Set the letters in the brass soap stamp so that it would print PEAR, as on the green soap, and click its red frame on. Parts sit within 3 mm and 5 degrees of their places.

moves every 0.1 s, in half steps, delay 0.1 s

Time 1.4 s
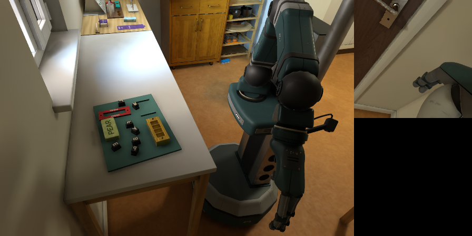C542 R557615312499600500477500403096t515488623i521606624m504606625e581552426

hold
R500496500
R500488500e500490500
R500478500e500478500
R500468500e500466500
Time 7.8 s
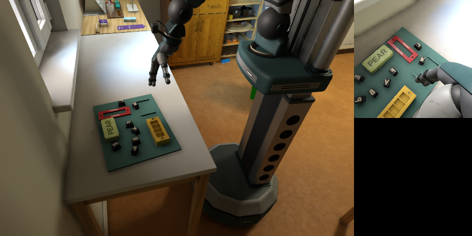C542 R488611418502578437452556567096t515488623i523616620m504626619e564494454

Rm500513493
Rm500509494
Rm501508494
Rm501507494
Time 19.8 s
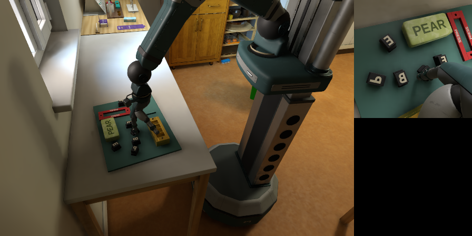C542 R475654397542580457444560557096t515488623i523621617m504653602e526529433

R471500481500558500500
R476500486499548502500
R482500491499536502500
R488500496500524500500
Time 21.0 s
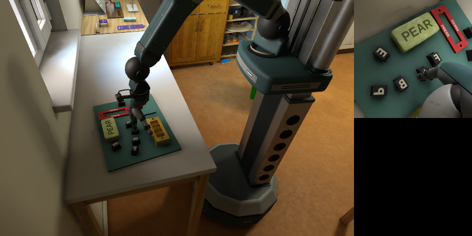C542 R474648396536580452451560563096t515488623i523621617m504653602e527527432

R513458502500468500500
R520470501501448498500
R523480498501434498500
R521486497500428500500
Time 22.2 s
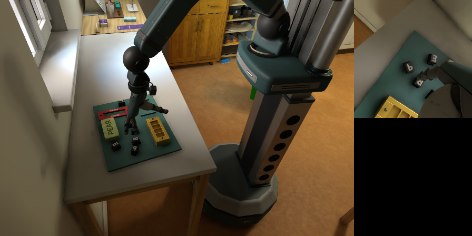C542 R481638398558580516423560478096t515488623i523621617m504653602e532522432

hold
hold
R506508483500502500500
R510516467500504500500
R511520461
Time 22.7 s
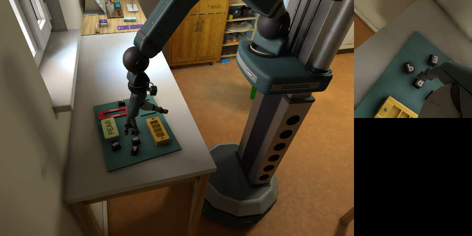C542 R482639397558580516423560478096t515488623i523621617m504653602e531522431

R511520465500502500500
R508522479500502500500
R504522493
R500528500
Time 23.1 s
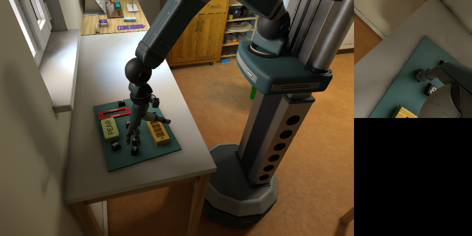C542 R484644390558580515423560480096t515488623i523621617m504653602e531526426

R499530502
R500528500
R500526500
R500520500
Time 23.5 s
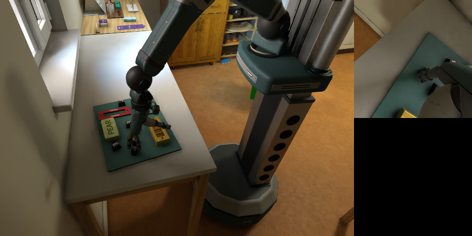C542 R484650390558580515423560480096t515488623i523621617m504653602e529530425

R499514502500498500500
R493508510500482500500
R488502519500462500500
R482500531500440500500
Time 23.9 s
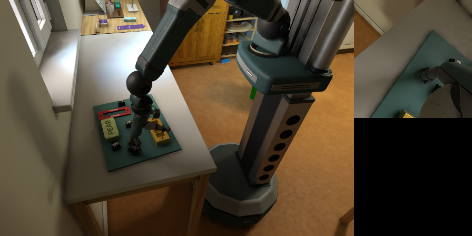C542 R483653390557580519424560475096t515488623i523621617m504653602e528532425

R477500538500424500500
R471500537500418500500
R467500535500414500500
R462500528500414500500
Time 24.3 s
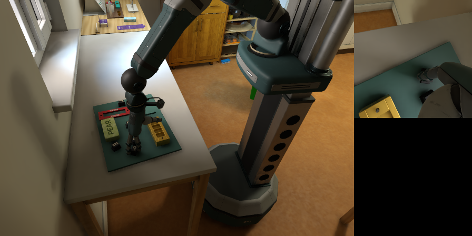C542 R477653399540580545447560440096t515488623i523621617m504653602e525534427

R456500521500414500500
R453500510500414500500
R452500503500414500500
R453500495500414500500
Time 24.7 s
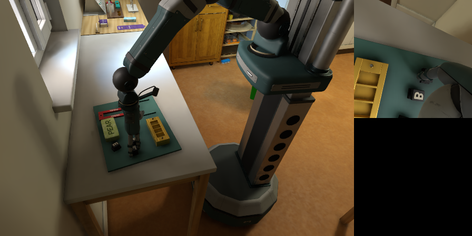C542 R467653404504580560495560420096t515488623i523621617m504653602e523538428

R454500489500414500500
R458500481500416500500
R461500474500416500500
R465500467500414500500
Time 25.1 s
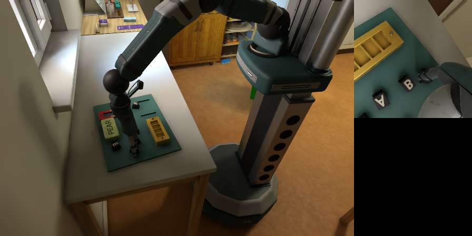C542 R455653401467580550544560433096t515488623i523621617m504653602e521543426

R468498464499416502500
R477500464499424502500
R486500466500432500500
R493500470500444500500
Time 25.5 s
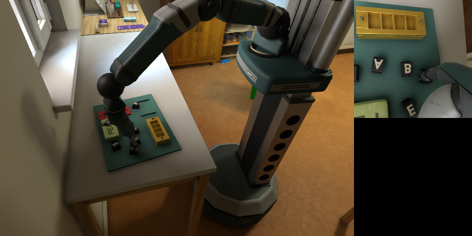C542 R448653393444580522575560471096t515488623i523621617m504653602e520548424

R494500475499454502500
R498500481500466500500
R500498487500478500500
R501498498500496500500
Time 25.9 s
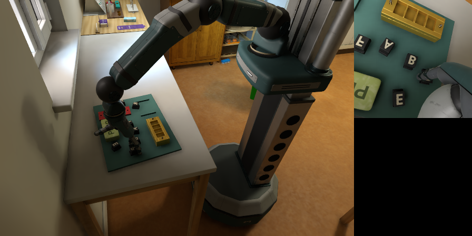C542 R446653386440580500580560500096t515488623i523621617m504653602e520550422

R501498507500512500500
R501498516500524500500
R501494521500532500500
R504480524500542500500
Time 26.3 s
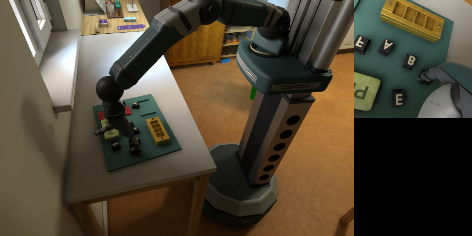C542 R446653387440580504580560495096t515488623i523621617m504653602e520549422

R506464525500544500500
R506452519500532500500
R505448513500522500500
R505462522500538500500
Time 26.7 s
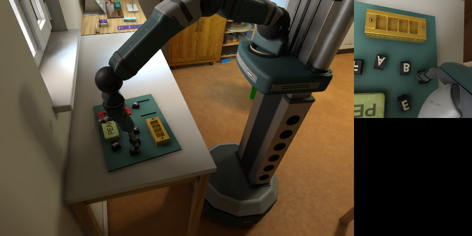C542 R447646393443580520575560473096t515488623i523621617m504653602e521543425

R509480536500562500500
R517490542500576500500
R523488543500584500500
R530488539501588498500
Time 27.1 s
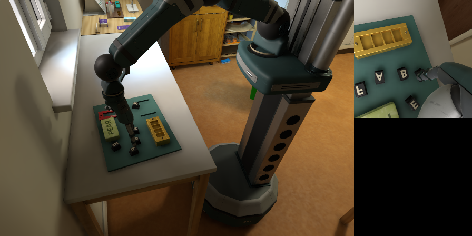C542 R450640400456580542557560444096t515488623i523621617m504653602e523538428

R531490533500590500500
R532494525500592500500
R537494516501592498500
R535496506500590500500
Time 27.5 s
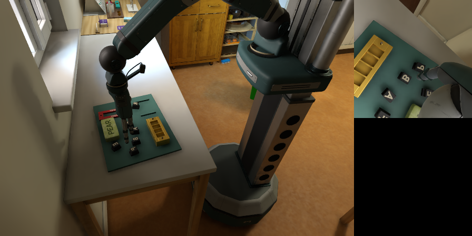C542 R459638408493580560509560421096t515488623i523621617m504653602e524532432

R534498499500588500500
R529498492500590500500
R523498485500590500500
R519500476500590500500
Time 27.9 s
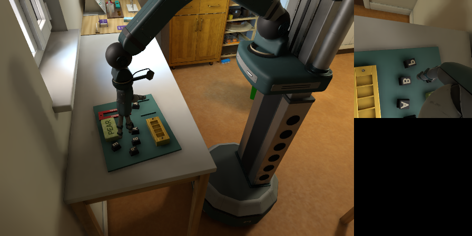C542 R467638408532580551457560432096t515488623i523621617m504653602e526528434

R512500470500590500500
R503502466500590500500
R498502463500588500500
R491502464500582500500
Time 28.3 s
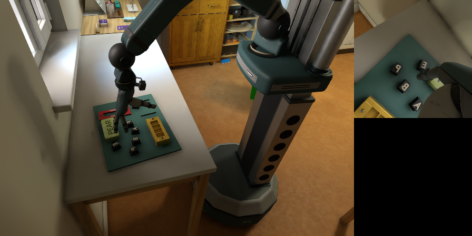C542 R471638401557580519424560475096t515488623i523621617m504653602e527527433

R485502468500574500500
R485502477500558500500
R486502484500540500500
R493500492500520500500
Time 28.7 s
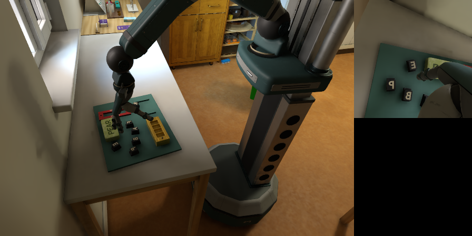C542 R468638393559580486422560518096t515488623i523621617m504653602e526529431

hold
hold
R500500500
R499502497
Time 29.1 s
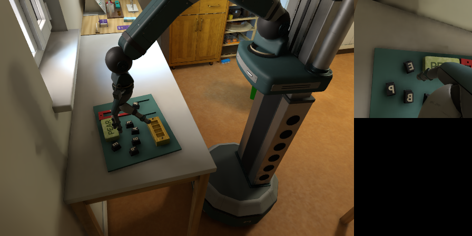C542 R467638391557580481424560525096t515488623i523621617m504653602e526530431

R496508485500502500500
R494516472
R494520468500502500500
R493520470
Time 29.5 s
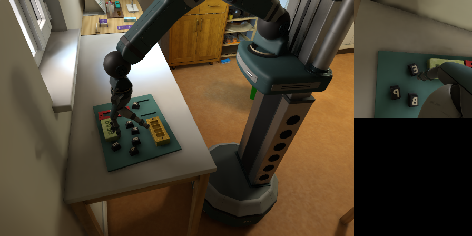C542 R466641387557580481425560526096t515488623i523621617m504653602e525532429

R495522482
R498522495
R500526500
R500530500
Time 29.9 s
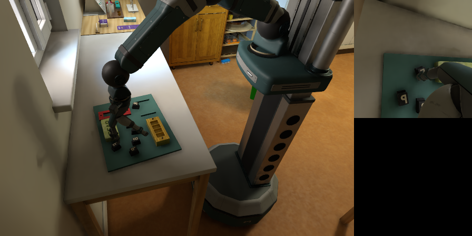C542 R465645384557580480425560526096t515488623i523621617m504653602e524537426

R500530500
R500526500
R502522501
R500514500500504500500
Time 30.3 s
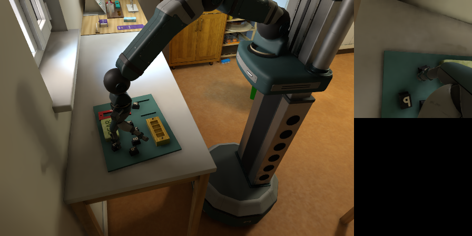C542 R465652384557580480425560526096t515488623i523621617m504653602e522541425

R495506493500516500500
R489502486500532500500
R483500476500550500500
R479500470499562502500
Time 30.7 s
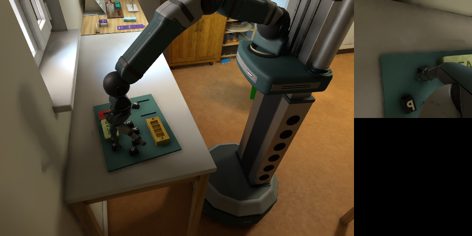C542 R464653381553580471431560539096t515488623i523621617m504653602e521543425

R478500471499562502500
R480500477500556500500
R480500481500546500500
R482500487500538500500
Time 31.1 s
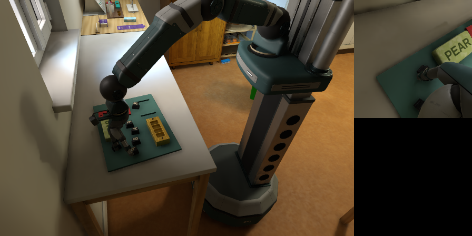C542 R458653375535580451454560565096t515488623i523621617m504653602e521547423

R487500491500528500500
R491500496500518500500
R498498499500504500500
R507498504500488500500
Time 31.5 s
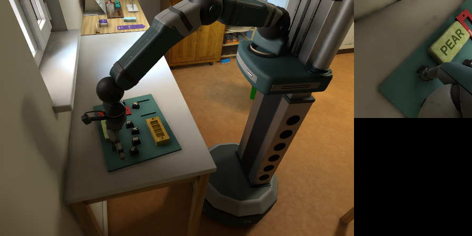C542 R455653373525580445467560573096t515488623i523621617m504653602e521550422

R512496508500474500500
R515492510500466500500
R520480514500460500500
R521464517500458500500
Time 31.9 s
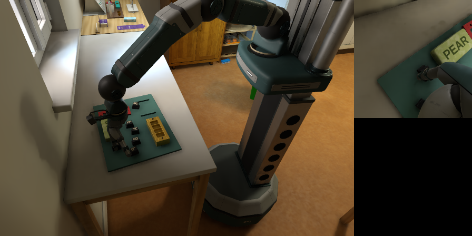C542 R459652375536580452453560564096t515488623i523621617m504653602e521547422

R515452514500468500500
R507450508500482500500
R503468504
R500488500
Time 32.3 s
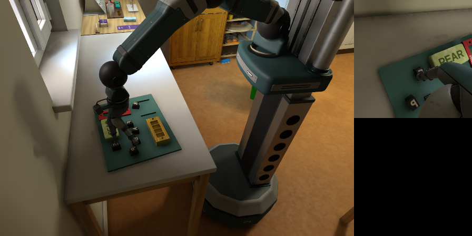C542 R462642377545580460440560553096t515488623i523621617m504653602e524539424

hold
hold
Ri501509494m500492508
Ri502508494m500482516
Ri502508494m499481515
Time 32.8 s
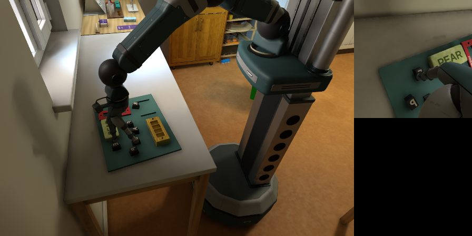C542 R462642377545580460441560553096t515488623i524622616m504652603e524538425

Ri502508493m500480513
Ri501511490m500481510
Ri501511489m500483507
Ri501509490m500487504
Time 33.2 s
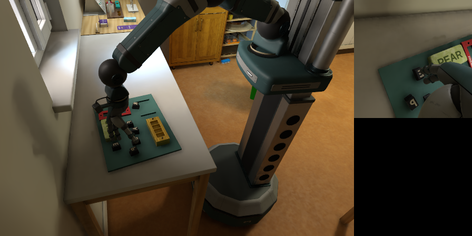C542 R462642377545580460441560553096t515488623i526634607m504627622e524538425

Rm500491501
Rm500492500
Ri500501499m500493500
Rm500495500
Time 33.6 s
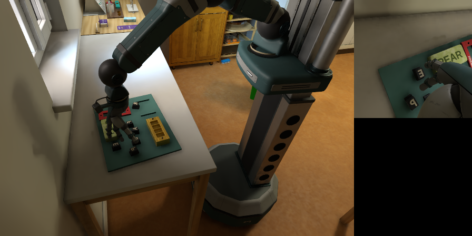C542 R462642377545580460441560553096t515488623i527643597m504612625e524538425

Rm500497500
R500498504500498500500
R497492525500492500500
R493484555500484500500
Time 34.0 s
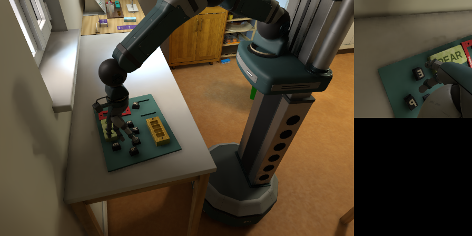C542 R462641378546580461440560552096t515488623i527643597m504607625e524538425

R489478590500474500500
R485478613500468500500
R481486624500466500500
R480496626500466500500
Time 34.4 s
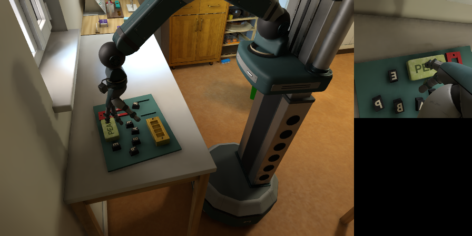C542 R459637399552580470430560539096t515488623i527643597m504607625e523531434

R480504626500466500500
R481508624501468498500
R481512615501470498500
R481512602500472500500
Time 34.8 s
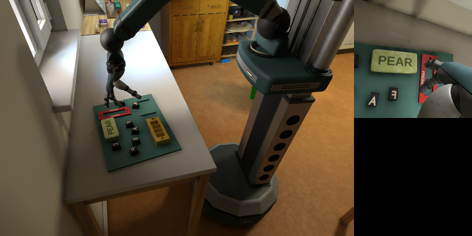C542 R455638427558580484423560521096t515488623i527643597m504607625e520529447

R484508577500478500500
R490504556500486500500
R495504529
R498502508500498500500
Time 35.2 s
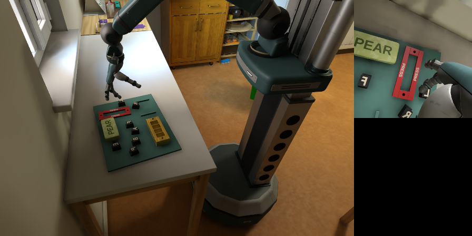C542 R453640443560580492421560510096t515488623i527643597m504607625e518531455

hold
hold
hold
R494518486
R487536471
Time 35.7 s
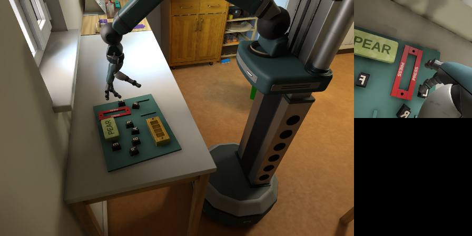C542 R452640443560580493421560510096t515488623i527643597m504607625e518531456

R484542465
R486540469
R494534481
R496526494
